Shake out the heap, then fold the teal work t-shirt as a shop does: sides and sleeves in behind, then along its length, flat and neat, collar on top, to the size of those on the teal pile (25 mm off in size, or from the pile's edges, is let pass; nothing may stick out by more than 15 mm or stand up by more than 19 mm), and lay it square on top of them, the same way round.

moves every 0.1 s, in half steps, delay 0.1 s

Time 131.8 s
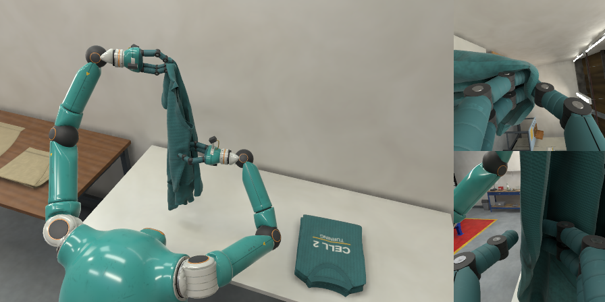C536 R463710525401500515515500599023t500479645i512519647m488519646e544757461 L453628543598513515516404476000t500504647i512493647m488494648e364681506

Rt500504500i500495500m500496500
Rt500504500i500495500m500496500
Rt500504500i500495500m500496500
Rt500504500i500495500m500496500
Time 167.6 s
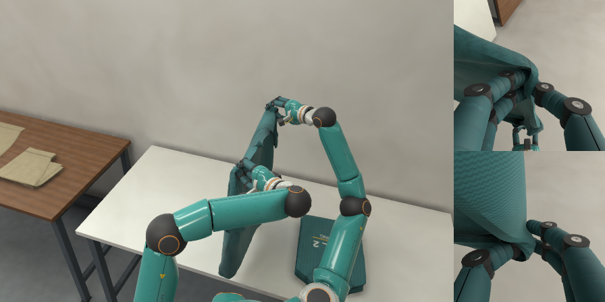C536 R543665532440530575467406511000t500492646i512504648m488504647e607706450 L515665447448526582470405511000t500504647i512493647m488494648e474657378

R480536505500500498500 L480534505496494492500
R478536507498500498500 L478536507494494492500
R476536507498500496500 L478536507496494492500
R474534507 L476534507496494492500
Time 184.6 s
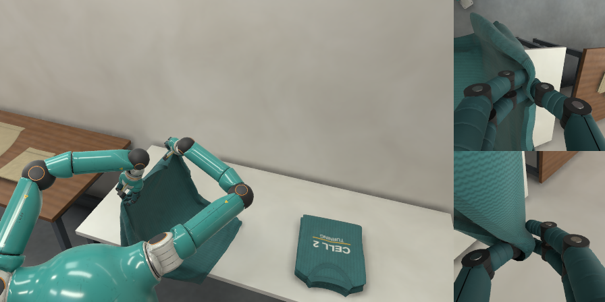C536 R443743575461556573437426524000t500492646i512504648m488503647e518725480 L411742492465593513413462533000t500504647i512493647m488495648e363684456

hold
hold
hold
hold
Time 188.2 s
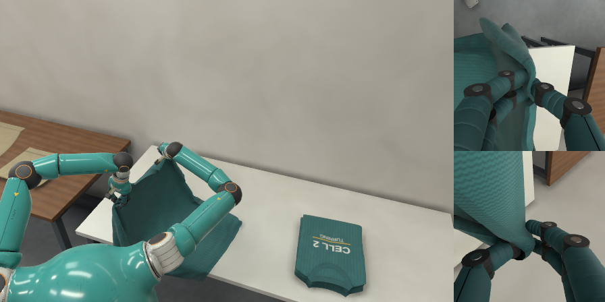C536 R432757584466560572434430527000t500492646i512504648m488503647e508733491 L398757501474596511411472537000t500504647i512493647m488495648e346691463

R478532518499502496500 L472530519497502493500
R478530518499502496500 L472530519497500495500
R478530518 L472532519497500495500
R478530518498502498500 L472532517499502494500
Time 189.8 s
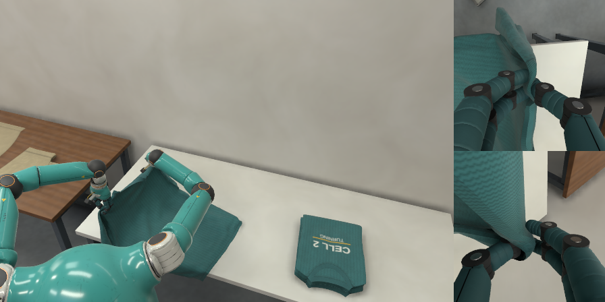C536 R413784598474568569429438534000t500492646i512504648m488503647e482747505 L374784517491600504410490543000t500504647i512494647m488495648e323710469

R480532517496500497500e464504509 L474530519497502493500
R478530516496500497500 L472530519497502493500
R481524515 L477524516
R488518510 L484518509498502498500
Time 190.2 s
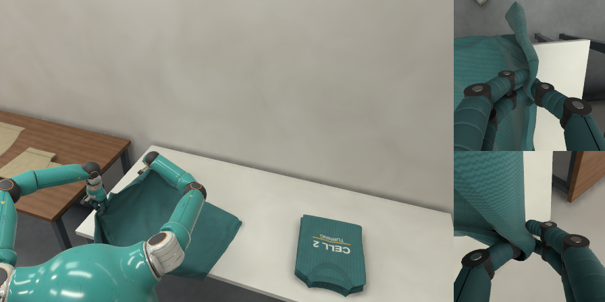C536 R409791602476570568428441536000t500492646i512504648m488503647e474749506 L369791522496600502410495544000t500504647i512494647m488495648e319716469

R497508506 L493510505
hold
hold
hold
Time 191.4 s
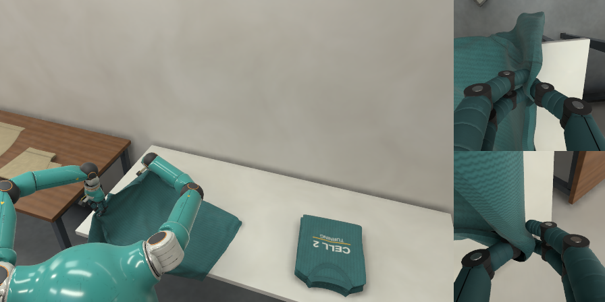C536 R407794603476570568428441536000t500492646i512504648m488503647e472750507 L367793523497600502410497544000t500504647i512494647m488495648e317717470

R501498486500498498500 L503498482 B509502497
R501500484 L503500482 B510502497
R501502482 L504502480500498500500 B511502497
R502500480 L506500477 B512502497
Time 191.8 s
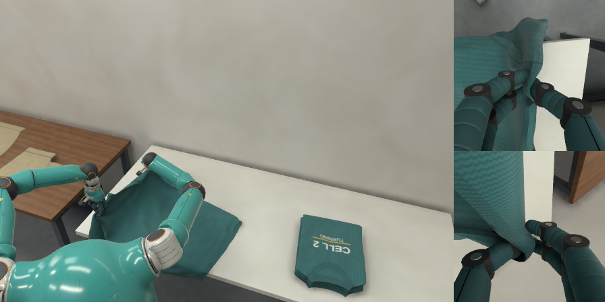C536 R407794603477570568427441536000t500492646i512504648m488503647e474750510 L367793523497600502411496545000t500504647i512494647m488495648e315716474

R504500478500498500500 L507500475 B512503496
R504500478 L507500475498498500500 B513503496
R502500476500498500500 L505500472 B514503496
R502500474 L507498471500498500500 B515503496
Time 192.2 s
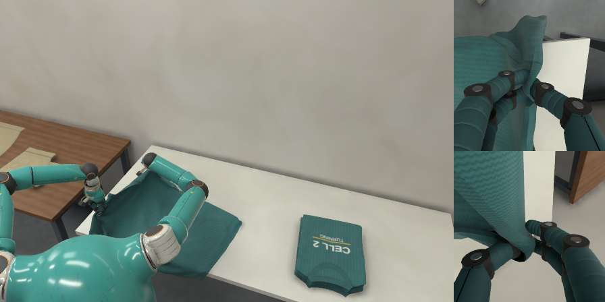C536 R407794603477570568428441536000t500492646i512504648m488503647e476751513 L367794523497600502411497545000t500504647i512494647m488495648e311715479

R502502474498498500500 L507500471500498500500 B515503496
R502500474 L507500471 B516503495
R503498472500498500500 L507500469500498500500 B516503495
R502500472 L507500469 B516503495
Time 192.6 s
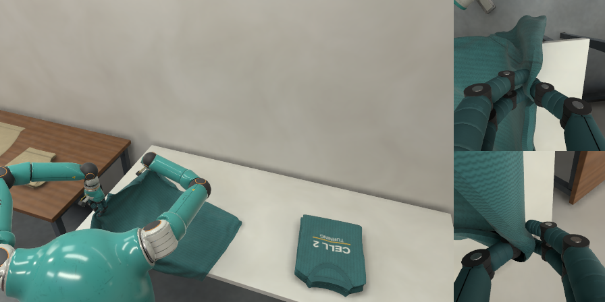C536 R407794603477570567428441536000t500492646i512504648m488503647e479751516 L367794523497600502411496545000t500504647i512494647m488495648e307713485

R504502472500498500500 L507500467498498500500 B517503496
R503500470 L509500467498498500500 B517503495
R502500472500498500500 L509500469 B517503495
R504500472e519492493 L507500469500498500500 B516504495
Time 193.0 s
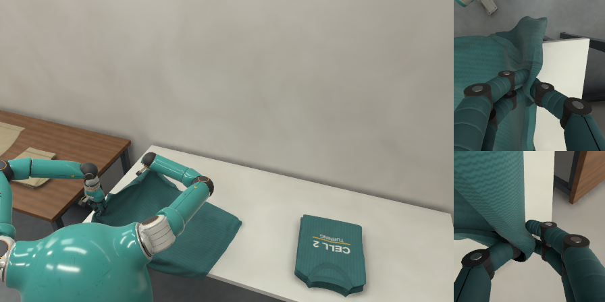C536 R407794603477570568428441536000t500492646i512504648m488503647e482751520 L367793523497600502411497545000t500504647i512494647m488495648e304712492

R504500472500498500500 L506500469 B516504496
R502500474500498500500 L506500471500498500500e505488497 B515503496
R501500474500498500500 L508500471 B515502496
R503500476500498500500 L510500473498498500500 B514503496
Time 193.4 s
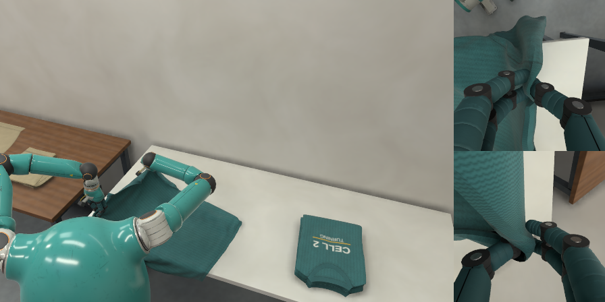C536 R406794603477570568428441536000t500492646i512504648m488503647e484750523 L366794523497600502411496545000t500504647i512494647m488495648e302710499

R503504476 L508502473 B514503496
R501500478500498500500 L503500474500498500500 B513503496
R502498480 L505498478 B512502496
R504500482500498500500 L507498479 B511502497
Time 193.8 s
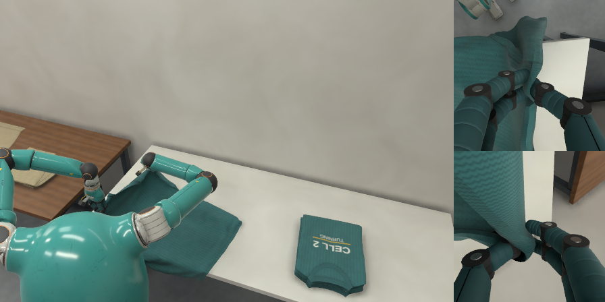C536 R406794603477570568428441536000t500492646i512504648m488503647e485750525 L366794523497600502411497545000t500504647i512494647m488495648e301708505

R502500482 L507500479 B510502497
R500500484 L504500482498498500500 B509502497
R500500486 L502500486 B508501498
R503500490 L504500486 B506501498
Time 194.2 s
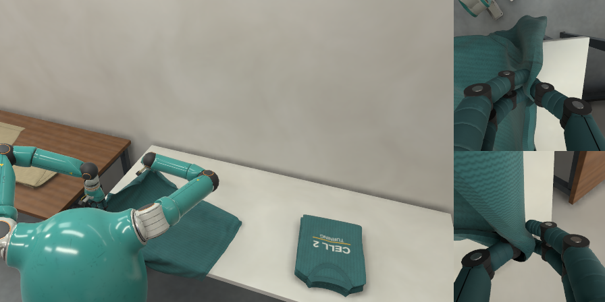C536 R407794603477570568428441536000t500492646i512504648m488503647e486750527 L367794524497600502411497545000t500504647i512494647m488495648e300707510

R503500492500498500500 L503500488 B505501498
R501498494 L503500490 B504501499
R498498496
L500500498 B501500500
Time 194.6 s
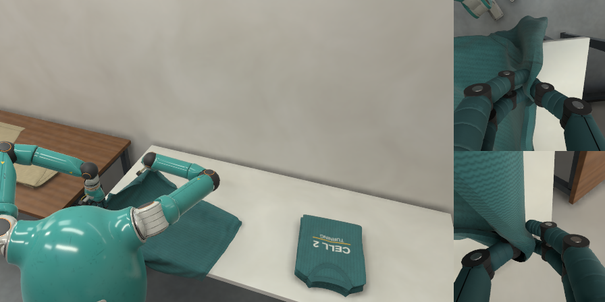C536 R407794604476570567428441536000t500492646i512504648m488503647e487749528 L367793524497600501411497545000t500504647i512494647m488495648e300707512

hold
hold
hold
hold
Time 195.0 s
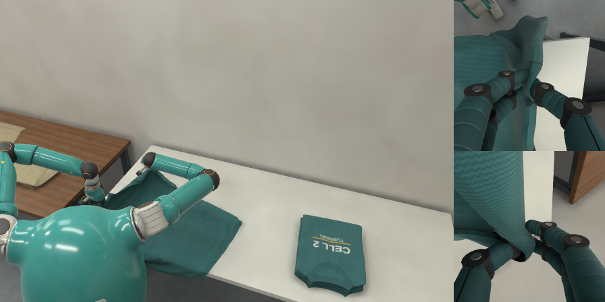C536 R407794604476570567428441536000t500492646i512504648m488503647e487749528 L367793524497600501411497545000t500504647i512494647m488495648e300707513

R500500500 E499501
E484510
E455527
E424546
E405557
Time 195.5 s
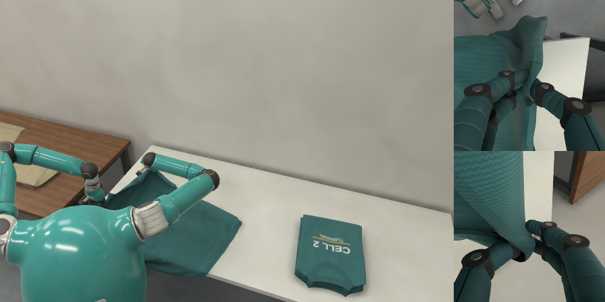C536 R407794604476570567428441536000t500492646i512504648m488503647e487749528 L367793524497600501411497545000t500504647i512494647m488495648e300707513

E407556
E431541
hold
hold
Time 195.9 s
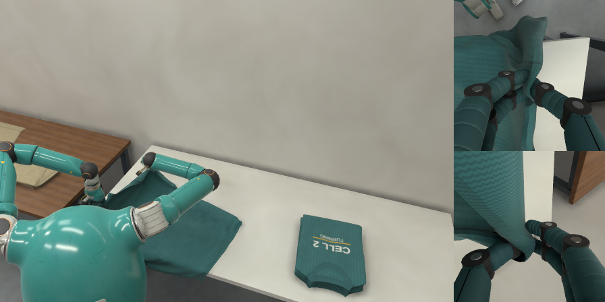C536 R407794604476570567428441536000t500492646i512504648m488503647e487749528 L367793524497600501411497545000t500504647i512494647m488495648e300707513

hold
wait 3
L500500500
R498504505499500498500 L496504506499500498500
R494510511496500495500 L489510511498500496500
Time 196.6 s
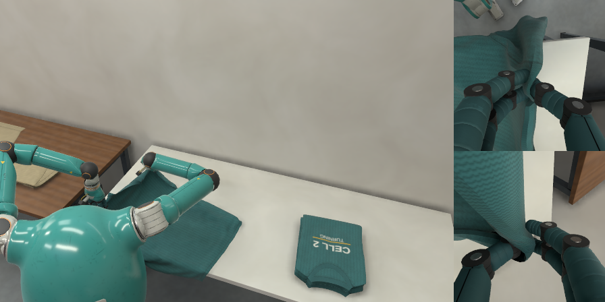C536 R407794604476570567428441536000t500492646i512504648m488503647e487749528 L367793524497600501411497545000t500504647i512494647m488495648e300707513

R491518519494502492500 L484518518498502494500
R490522524494502490500 L482524525495502493500
R490528524493502488500 L480528526495502493500
R488526524493502488500 L480526526497502493500
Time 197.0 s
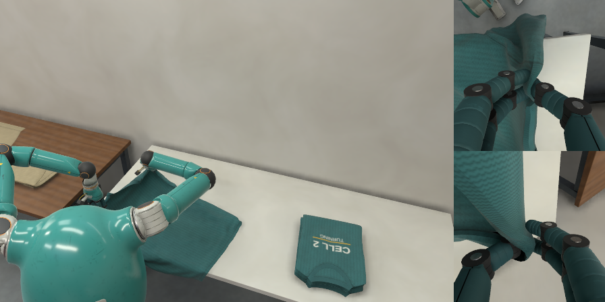C536 R405797607481574565425447539000t500492646i512504648m488503647e482750532 L364797527501600499411501546000t500504647i512494647m488495648e296711513

R488526522493502488500 L480526526497504493500
R488524524494502490500 L480528526497504493500
R490528524494502490500 L482528525497502493500
R490528524493502488500 L482528525497502493500
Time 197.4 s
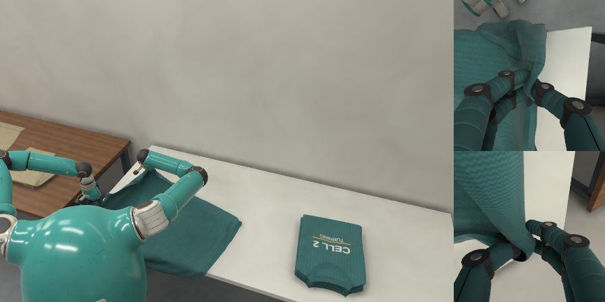C536 R403803612488579561421455542000t500492646i512504648m488503647e473752536 L360803533506600496412507548000t500504647i512494647m488495648e291717512

R490528522493502488500 L481528523495502493500
R490528522494502490500 L481528523495502493500
R490528522491502489500 L482530525496502491500
R490528522490502487500 L484530524495502489500
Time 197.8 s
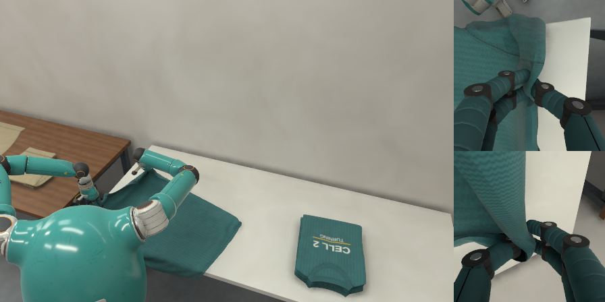C536 R401809616496582556418465546000t500492646i512504648m488503647e464753539 L356809538512599493414514549000t500504647i512494647m488495648e287723512

R488530522491502484500 L482530525494502490500
R488532522491502484500 L483530522494502490500
R490530522492502486500 L485530521494502490500
R490530522492502486500 L486530523494502490500
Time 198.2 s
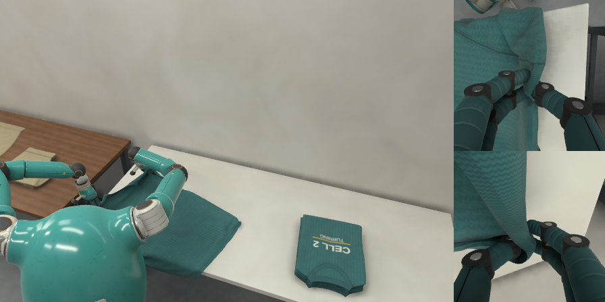C536 R399816621506586550416477549000t500492646i512504648m488504647e451755542 L353816543519597488416523549000t500504647i512494647m488495648e284731511

R490532522491502484500 L484532524494502490500
R489532520491502484500 L485532521495502489500
R492526516495502487500 L487526516496502491500
R495518513496502491500 L492518512498502494500
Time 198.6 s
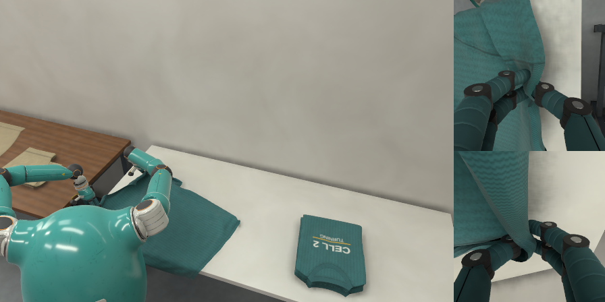C536 R397823625517588544415490551000t500492646i512504648m488504647e433756542 L350823548527595484419531549000t500504647i512494647m488495648e283739510

R499510507
hold
L500500500500500500500
hold
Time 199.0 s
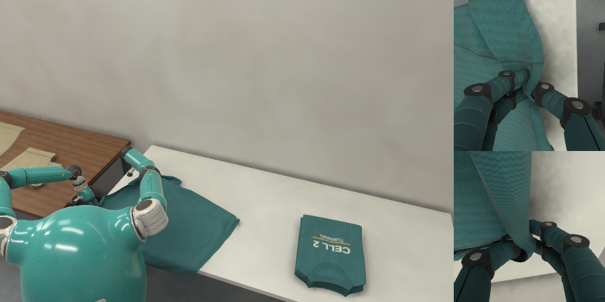C536 R396825626521588542415495552000t500492646i512504648m488504647e424756541 L349825550529594482420534549000t500504647i512494647m488495648e284742510

hold
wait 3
Rt500516492i500487493m500491495 L500502500t500484491i500511494m500513493
Rt500502496i500501497m500504498 Lt500499496i500499498m500499497
Rt500483499i500519499m500521500 Lt500519499i500482500m500481499
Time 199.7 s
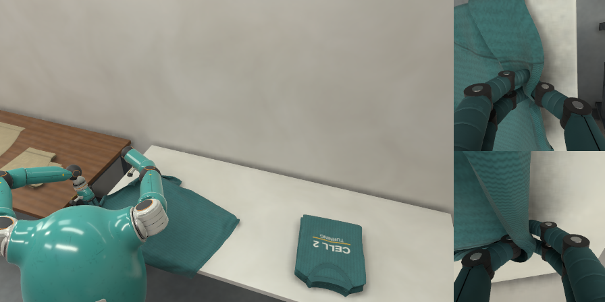C536 R396825626521588542415495552000t500492646i512504648m488504647e424756541 L349825550529594483420534549000t500504647i512494647m488495648e284742510

Rt500475500i500523499m500523501 Lt500527499i500474500m500474499
Rt500475501i500524500m500525501 Lt500528500i500476500m500475500
Rt500486500i500517500m500515500 Lt500515500i500486500m500486500
Rt500495500i500509500 Li500495500
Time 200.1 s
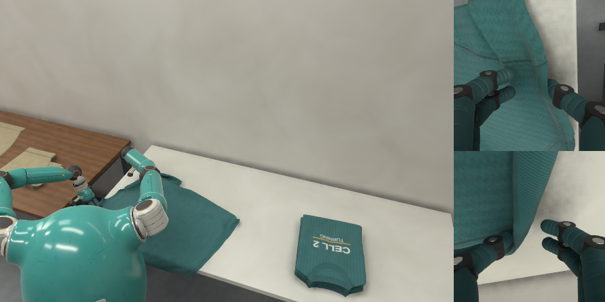C536 R396825627521588542415495552037t500471646i512524647m488525647e424756541 L349825550529594482420534549039t500528646i512472647m488473647e284742510

hold
hold
hold
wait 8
R493488503 L493488503
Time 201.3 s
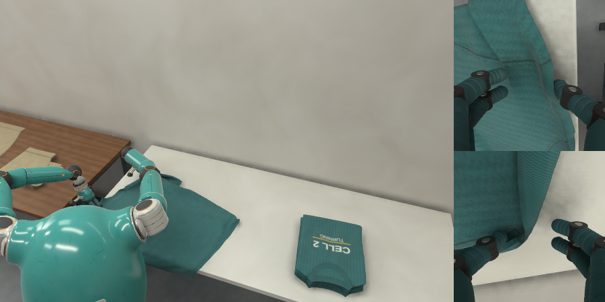C536 R396825627521588542415495552050t500466646i512533647m488533647e424756541 L349825550529594482420534549050t500534646i512467647m488467647e284742510

R484474504 L485474506
R479458507 L480458510
R481450506 L483450511501500502500
R487444501494498502500 L490446508503500507500
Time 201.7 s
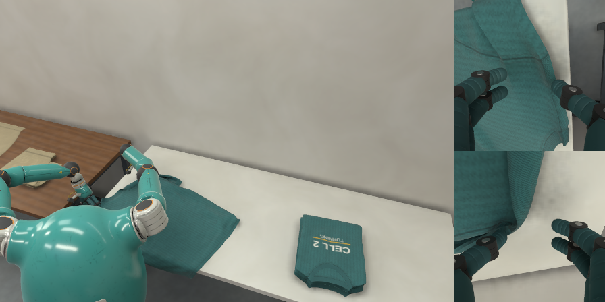C536 R393820627521588542415495552050t500466646i512533647m488533647e421754541 L346820551529594482420534549050t500534646i512467647m488467647e282739509

R495444498489496505500 L500446504508502514500
R501442493486496504500 L504446505511502517500
R501442487486496504500 L505446507511502517500
R499440481488496503500 L505446507510502518500
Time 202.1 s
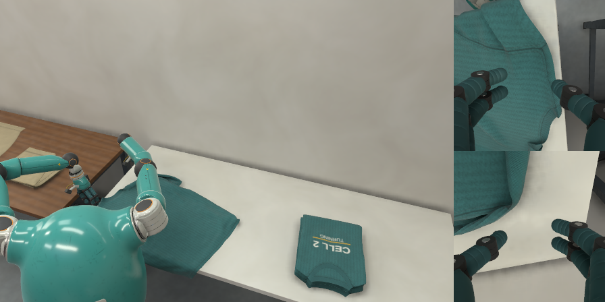C536 R392808627518591537414496551050t500466646i512533647m488533647e420747542 L345808553521597488418524552050t500534646i512467647m488467647e282729509

R502440478488498503500 L507448506510502518500
R504440472486498504500 L509448505510502518500
R507442469486496504500e536468509 L508450508511502517500
R507454471489496505500e535472507 L507458506508502514500e522458502
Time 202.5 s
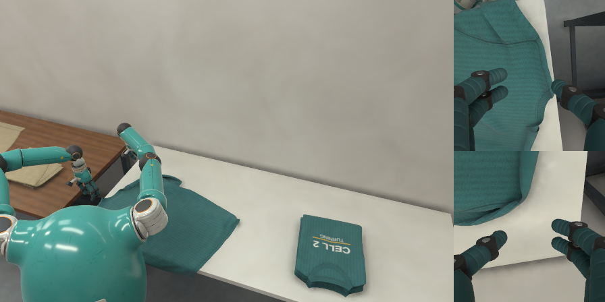C536 R392795622515595528413499549050t500466646i512533647m488533647e426740544 L346797554508600495416509554050t500534646i512467647m488467647e286720510

R506466478493498503500 L506470504506502510500
R504482490 L503484503
R503496497
hold
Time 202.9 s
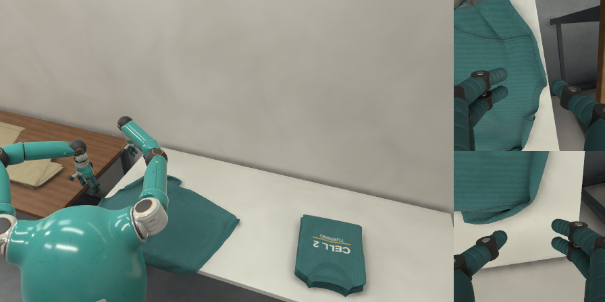C536 R393787617512596524412500548050t500466646i512533647m488533647e432736545 L347790555500600500417500555050t500534646i512467647m488467647e290713510

R498498501
hold
hold
B500499498
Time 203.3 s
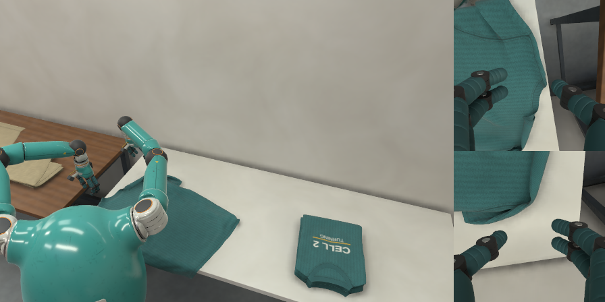C536 R393787617512596523412500548050t500466646i512533647m488533647e432736545 L347790556500600500417500555050t500534646i512467647m488467647e290713511

B500495494
L501500502 B501490487
B501485479
B501480472
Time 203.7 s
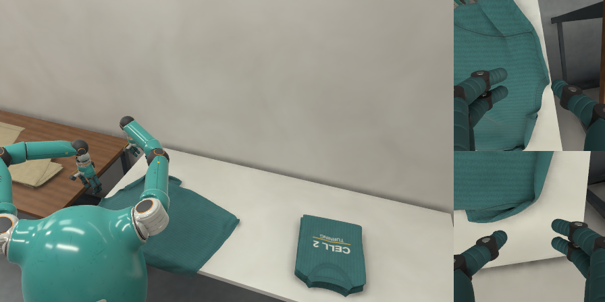C536 R398787617513596523413500549050t500466646i512533647m488533647e436736544 L350790557501600500418500557050t500534646i512467647m488467647e293713513

B501475466
B501471462
B501468457
B502466454
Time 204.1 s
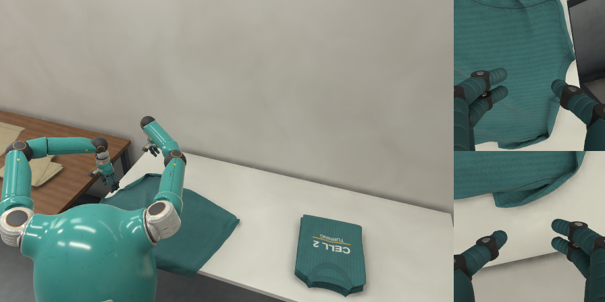C536 R425787618515596522418500558050t500466646i512533647m488533647e455736541 L372790562501600500424500565050t500534646i512467647m488467647e310713524

B502465451
B501464450
B501463450
B501464451
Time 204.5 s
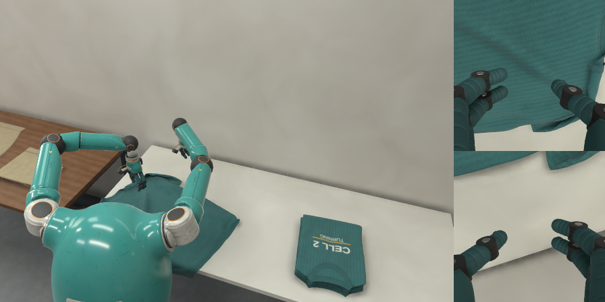C536 R465788613518596519428500569050t500466646i512533647m488533647e484736533 L404790566500600500434500575050t500534646i512467647m488467647e338713537

B501465453
B501468456
B501471460
B501474464
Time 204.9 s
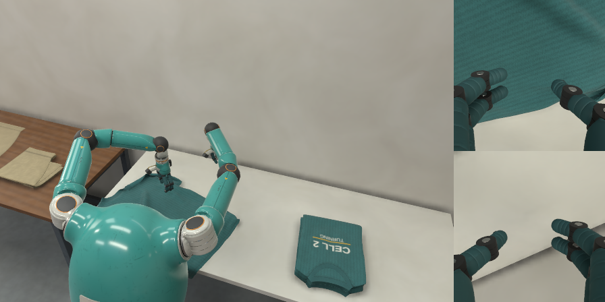C536 R503788603520597517438500579050t500466646i512533647m488533647e510736520 L437790564500600500445500584050t500534646i512467647m488467647e366713545

B501478470
B501483476
L497500500500500500500 B501488483
B501493491
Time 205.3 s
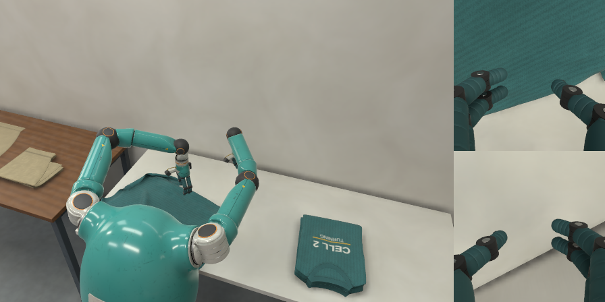C536 R527787593522597515446499584050t500466646i512533647m488533647e526736510 L458790561500600500454500589050t500534646i512467647m488467647e385713549

hold
hold
hold
hold
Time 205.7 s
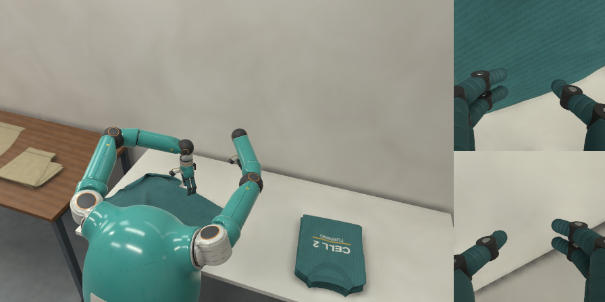C536 R531787591522597514447500585050t500466646i512533647m488533647e529736509 L461790560500600500455500589050t500534646i512467647m488467647e389713549

hold
hold
hold
hold
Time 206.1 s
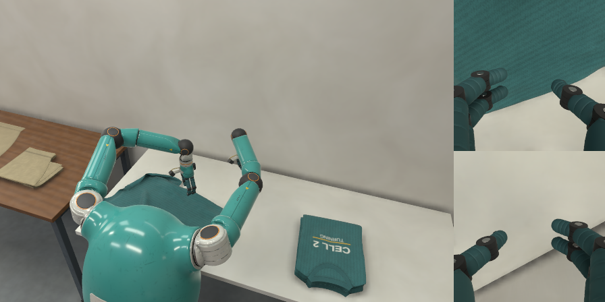C536 R531787591522596514447500585050t500466646i512533647m488533647e529736509 L461790560500600500455500589050t500534646i512467647m488467647e389713549

R501492488500502503500 L490486513500504500500t500495500i500505500m500505500
R504482475501506506500 L481468528500510500500
R509472462502510507500 L471450544500514500500t500495500i500505500m500505500
R508466453501512508500 L467442553500518500500t500495500i500505500m500505500
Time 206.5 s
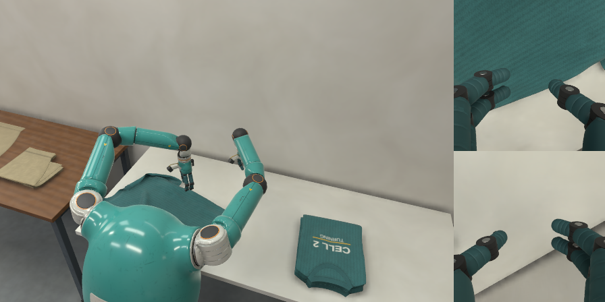C536 R531785588520597514450498586050t500466646i512533647m488533647e533736507 L458785564500600500460500591042t500530646i512471647m488471647e387712549

R509466449500512510500 L463440557500520500500t500495500i500505500m500505500
R508466453501512511500 L463446555499520502500t500497499i500502499m500502499
R507470455501512511500 L465456551499520502500t500492498i500506499m500506499
R506474456500514510500 L467468546502520501500t500497500i500502500m500502500
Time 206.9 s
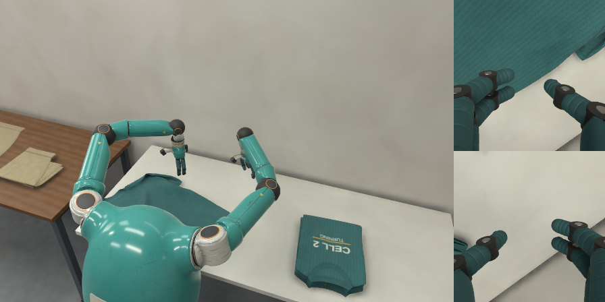C536 R533777577514598514458493591050t500466646i512533647m488533647e545735499 L450773577500600499473501596032t500525645i512476646m488476646e381709548

R505478461498520509500 L470478542504524501500t500493498i500505499m500505499
R504480462497526508500 L471484541507526501500t500503501i500499501m500499501
R503480464495528506500 L471488538510528500500t500503501
R504480465495528506500e516480482 L472490536510528500500
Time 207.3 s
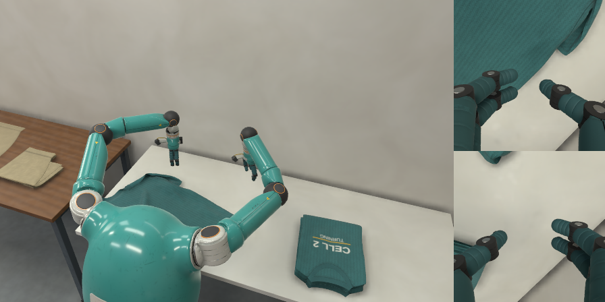C536 R534773569510599511474492596050t500466646i512533647m488533647e551735494 L443768586500600503491497600026t500521645i512478646m488479646e378708548

R503482467495528506500e517470481 L473490535509528502500i500499500m500499500
R502482468495528506500e517468481 L474490533509528502500
R502486468494528508500e516474482 L476494532510528500500
R500484470497528508500e515480481 L477494530510528500500
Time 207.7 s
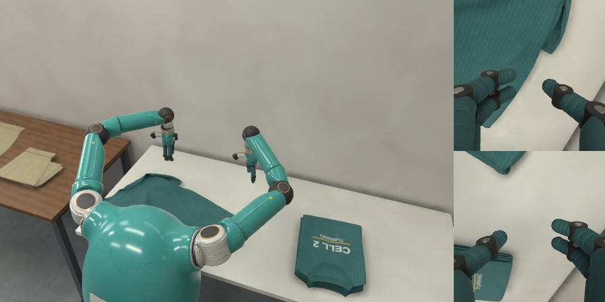C536 R534769562508600506495494600050t500466646i512533647m488533647e555730490 L438766594501600510513490599029t500524645i512477647m488477647e375708548

R502484471497528508500e512482481 L476494527508528499500
R501488473495528506500e512480481 L478494526508528499500
R500494474495528506500e511484486 L480498523509528502500
R500494477495528506500 L483498519509526502500
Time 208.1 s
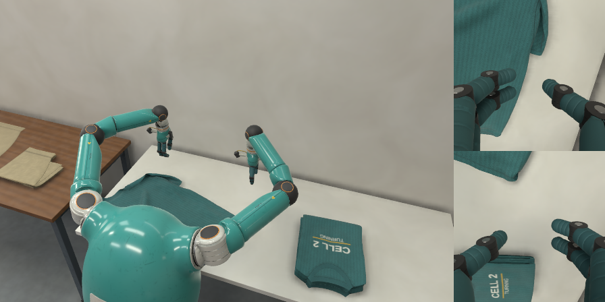C536 R535766555504600502517497599050t500466646i512533647m488533647e558725485 L433765599504599515533484593029t500524645i512477647m488477647e370709547

R501492483498522506500 L486496515508522499500
R499496489498516503500 L491500508506516499500
R499500494 L496502505503508500500
R501500498499502502500 L498500503
